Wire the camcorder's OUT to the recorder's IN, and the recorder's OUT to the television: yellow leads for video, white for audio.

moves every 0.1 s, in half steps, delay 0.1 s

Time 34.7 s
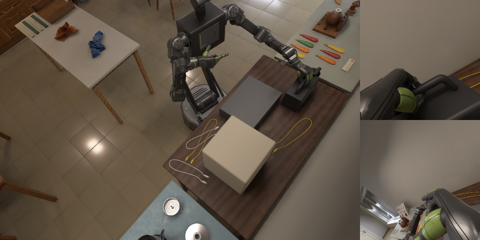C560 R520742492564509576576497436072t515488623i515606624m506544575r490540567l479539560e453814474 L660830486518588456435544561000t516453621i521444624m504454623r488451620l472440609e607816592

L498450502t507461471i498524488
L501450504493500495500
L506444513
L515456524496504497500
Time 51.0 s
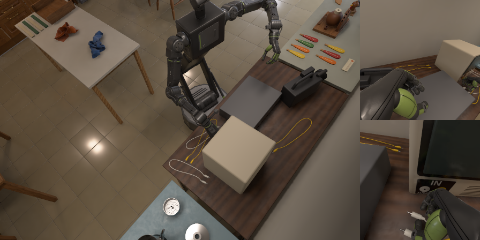C560 R519870428530589534547518413012t517528606i518566607m506543574r490540566l479539560e443828490 L601801517442571460444500583023t515472624i521435626m504434626r487434621l473432609e618777633

R503504505
R500506502
R498506502
R498506502
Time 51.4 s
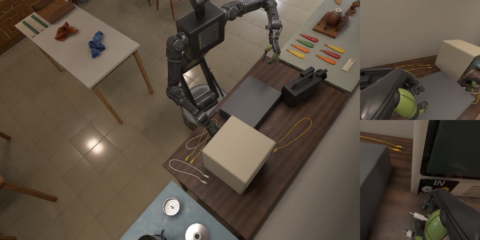C560 R520871428530589534547518413012t517528606i518566607m506543574r490540566l479539560e444828491 L601801517442571460444500583023t515472624i521435626m504434626r487434621l473432609e618777633

R498506500
R498506500
R500504502
R500504502
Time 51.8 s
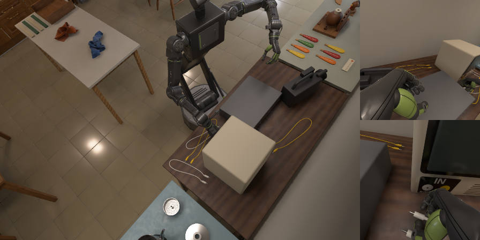C560 R520873428530589534547518413012t517528606i518566607m506543574r490540566l479539560e444828491 L601801517442571460444500583023t515472624i521435626m504434626r487434621l473432609e618777633

R498504502
R498504500
R498506502
R498506502
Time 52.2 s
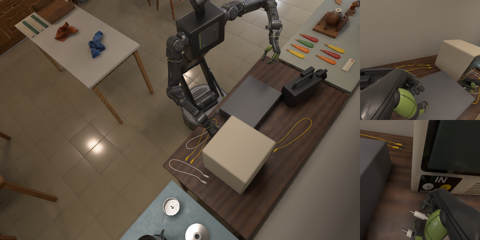C560 R520874428530589534547517413012t517528606i518565607m506543574r490540566l479539560e445828491 L601801517442571460444500583023t515472624i521435626m504434626r487434621l473432609e618777633

R498498502i499501501
Ri499501502
hold
hold
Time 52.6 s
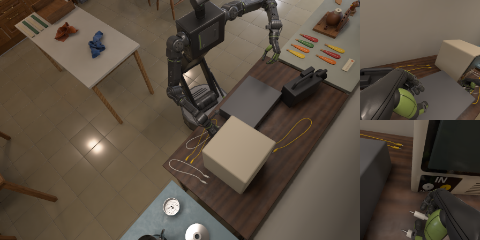C560 R520873428530589534547517413012t517528606i518565608m506543574r490540566l479539560e445828491 L601801517442571460444500583023t515472624i521435626m504434626r487434621l473432609e618777633

hold
Ri499501501
hold
R500500498498498500500
R501498494496498497500
R503498492491500495500i499502501
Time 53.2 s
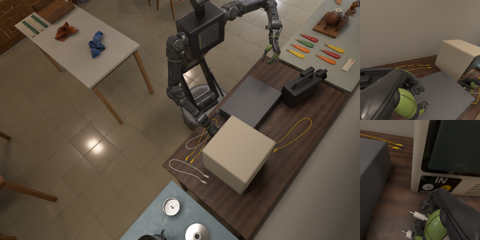C560 R520873428530590533547516413012t517528606i517565608m506543574r490540566l479539560e445828491 L601801517442571460444500583023t515472624i521435626m504434626r487434621l473432609e618777633

R503500492485500492500
R501502496481500491500
R498504498481500491500
R498504502489500494500i500499499
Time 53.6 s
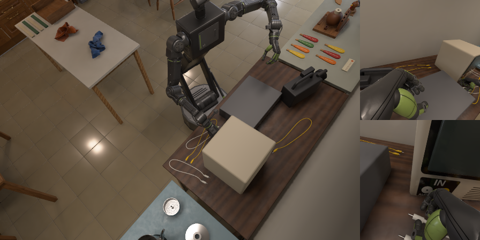C560 R521874426536591521548502412012t518528606i517567609m506543574r490540566l479539560e443830495 L601801517442571460444500583023t515472624i521435626m504434626r487434621l473432609e618777633

hold
hold
Rt500505500i501495500
hold
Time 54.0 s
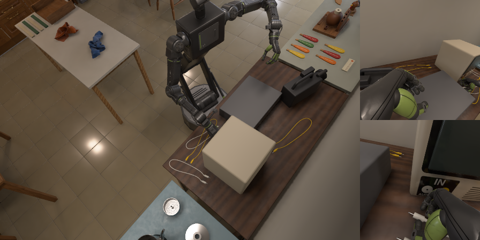C560 R521874426536591520548500412011t517528607i517565608m506543574r490540566l479539560e442831496 L601801517442571460444500583023t515472624i521435626m504434626r487434621l473432609e618777633

Ri501495500
Ri500495500
Rt500501500i500495500
Rt500502500i500495500
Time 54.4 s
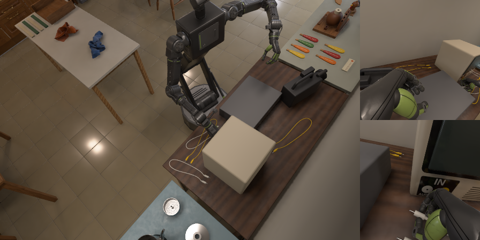C560 R521874426536591520548500412004t517533607i518559608m506543574r490540566l479539560e442831496 L601801517442571460444500583023t515472624i521435626m504434626r487434621l473432609e618777633

Rt500503500i501494500
Rt500504498i501495497r500500499l500500499
Rt502515490i503485489m500500497r500500497l500500498
Rt504525482i506478481l501500497
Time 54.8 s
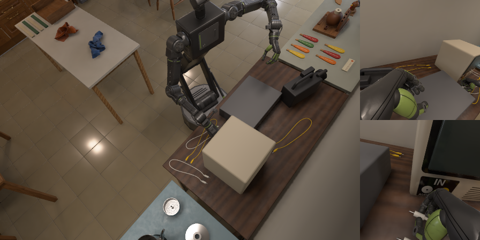C560 R521874426536591520548500412000t517534606i519556607m506543574r490540565l479539559e442831496 L601801517442571460444500583023t515472624i521435626m504434626r487434621l473432609e618777633

Rt504526481i505477480m500500497r500500497
Rt504524485i505478484m500500497r500500497l501501497
Rt503519489i504481488m500500497r500500497
Rt502515492i503484491m500500497r500500497l500500498
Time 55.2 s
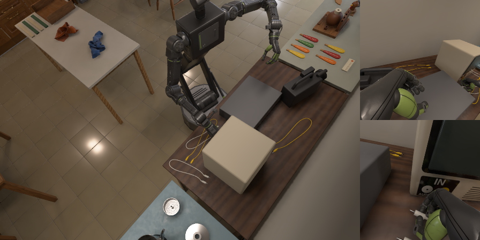C560 R521874426536591520548500412000t518536606i519556608m506544569r490540561l479540555e442831496 L601801517442571460444500583023t515472624i521435626m504434626r487434621l473432609e618777633

Rt502512493i503487492m500500497r500500497l500500498
Rm500500497l500500498
Rm500500497r500501497l500501498
R500500500
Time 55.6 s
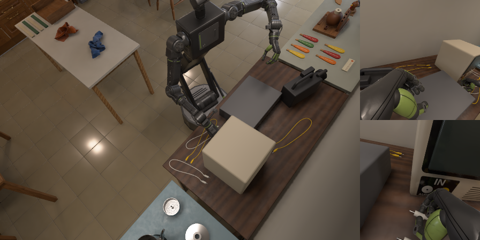C560 R521874426536591520548500412000t518535606i519556608m506544565r490540558l479540553e442831496 L601801517442571460444500583023t515472624i521435626m504434626r487434621l473432609e618777633

R500502500m500501498l500501498
Rm500501498r499501499
R498500502t501514492i503486491l500501499
Rt502517490i504483489r499501499
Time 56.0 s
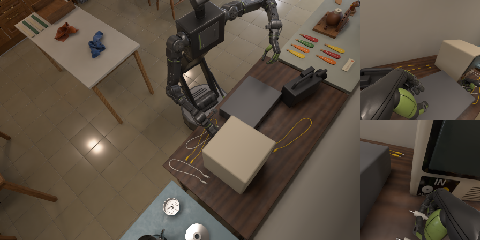C560 R522874426536591520548500412000t518535605i519556607m506545563r490542557l478542551e442831496 L601801517442571460444500583023t515472624i521435626m504434626r487434621l473432609e618777633

Rt502520488i504481487r500502499
R498494502t503523485i505478483
R498486502t504526482i506476480
R498472500t503522486i505478484m500501499
